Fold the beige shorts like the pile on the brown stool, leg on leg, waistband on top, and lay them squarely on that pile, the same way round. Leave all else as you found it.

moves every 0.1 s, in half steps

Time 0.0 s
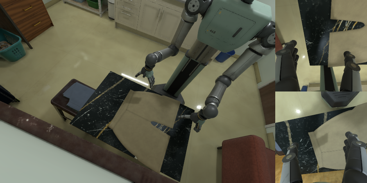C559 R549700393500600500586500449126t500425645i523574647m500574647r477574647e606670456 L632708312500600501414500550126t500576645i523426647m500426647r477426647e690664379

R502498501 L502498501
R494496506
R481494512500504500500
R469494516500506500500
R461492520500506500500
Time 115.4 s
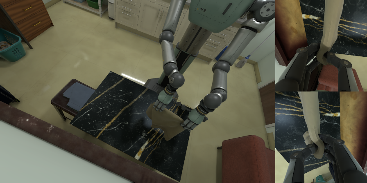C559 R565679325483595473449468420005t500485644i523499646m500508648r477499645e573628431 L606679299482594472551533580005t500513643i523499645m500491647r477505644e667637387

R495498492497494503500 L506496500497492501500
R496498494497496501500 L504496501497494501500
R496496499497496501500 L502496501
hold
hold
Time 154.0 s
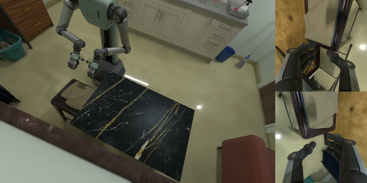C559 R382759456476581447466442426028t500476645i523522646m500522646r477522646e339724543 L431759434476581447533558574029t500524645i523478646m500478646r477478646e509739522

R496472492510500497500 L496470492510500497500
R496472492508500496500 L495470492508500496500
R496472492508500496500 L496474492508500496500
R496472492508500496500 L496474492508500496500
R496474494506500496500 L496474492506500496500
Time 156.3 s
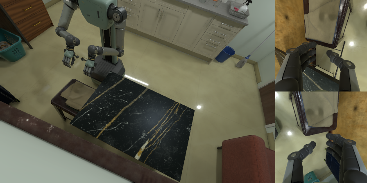C559 R379744450482590460463456418028t500476645i523522646m500522646r477522646e343720534 L428744428482590460536544582029t500524645i523478646m500478646r477478646e491739507

R502498505r500501500 L501496503t500501500i500499500m500499500r500499500
R504498508497500501500t500496499i500504500m500504500r500504500 L502496505497500501500t500504500i500495500m500495500r500495500
R504496508497500503500t500493499i500507500m500507500r500508500 L504496508t500508500i500492500m500492500r500492500
R503494510497500503500t500489499i500510500m500510500r500510500 L504496512497500501500t500511500i500489500m500490500r500489500
R507494511496498501500t500488500i500511500m500511500r500511500 L504496512495500502500t500512500i500488500m500489500r500489500
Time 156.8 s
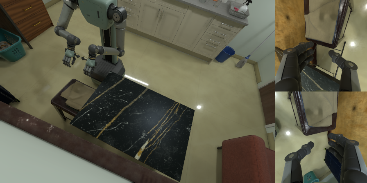C559 R380743452480589458464454419043t500469645i523530646m500530647r477530647e341719534 L429744430481589458536546581045t500532645i523469646m500469646r477469646e493739508

R506496513496498501500t500488500i500512500m500512500r500512500 L506494513495500502500t500512500i500488500m500488500r500488500
R505496515495500502500t500488500i500512500m500512500r500512500 L506494513495500502500t500512500i500488500m500488500r500488500
R506494513494500504500t500487500i500512500m500512500r500512500 L506494513495502502500t500513500i500488500m500488500r500488500
R506494513494500504500t500487500i500512500m500512500r500512500 L505494515495502502500t500513500i500488500m500488500r500488500
R505492515493500502500t500487500i500512500m500512500r500512500 L505496515494500504500t500513500i500488500m500488500r500488500
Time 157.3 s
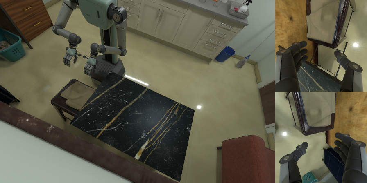C559 R381742455478586453465448422078t500452645i523548646m500548647r477548647e336717535 L430742433479586453535551578080t500549645i523451647m500451647r477451646e498740512

R507494515493500502500t500487500i500512500m500512500r500512500 L505494515492500504500t500513500i500489500m500488500r500488500
R509494516495500502500t500487500i500512500m500512500r500511500 L507494517493500502500t500513500i500489500m500488500r500489500
R507494515494500504500t500487500i500512500m500512500r500511500 L507494515493500502500t500512500i500489500m500489500r500489500
R507494515492500504500t500489500i500511500m500511500r500511500 L508494513494500504500t500511500i500488500m500489500r500489500
R506494513493500502500t500488500i500510500m500511500r500511500 L507494515494500504500t500513499i500491500m500489499r500491500
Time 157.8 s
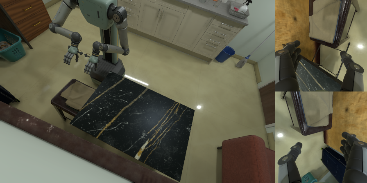C559 R383741459476582448466443425114t500434645i523566647m500566647r477566647e331712535 L432741437476582448533557575116t500567646i523433647m500433647r477433647e505739515

R507494515495500502500t500490501i500508501m500509500r500510500e486482493 L507494515495500502500t500510499i500492500m500492500r500492500
R507494515495500502500t500493500i500506500m500506500e484478490 L505496515495500502500i500494500m500495500r500494500
R506496513495500502500t500496500r500503500 L505496515494500504500t500503500
R506496513495500502500 L506494513495500502500t500502500i500499500m500499500
R506494513495500502500 L504496512495500502500
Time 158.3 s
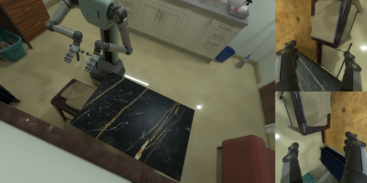C559 R385740462474578444468438428126t500425645i523573647m500574647r477574647e327706533 L433740440475579444532562572126t500575645i523426647m500426646r477426646e514737516

R504496512496500501500 L504496512495500502500
R505496510496500501500 L505496510495500502500
R503496510 L503496510
R502496507497500501500 L502496507497500501500
R502498505
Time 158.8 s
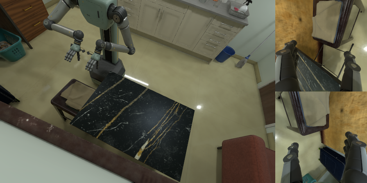C559 R385739464473576441468435431126t500424645i523573647m500574647r477574647e324703531 L434739442473576441531565570126t500576645i523426647m500426646r477426647e521734514

hold
hold
hold
hold
hold
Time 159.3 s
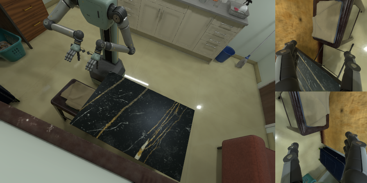C559 R386739464473576441468435430126t500424645i523573647m500574647r477574647e324702531 L434739442473576441531565570126t500576645i523426647m500426646r477426647e521734514

hold
hold
hold
hold
hold
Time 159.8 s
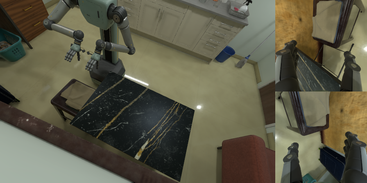C559 R386739464473576441468435430126t500424645i523573647m500574647r477574647e324702531 L434739442473576441531565570126t500576645i523426647m500426646r477426647e521734514

done
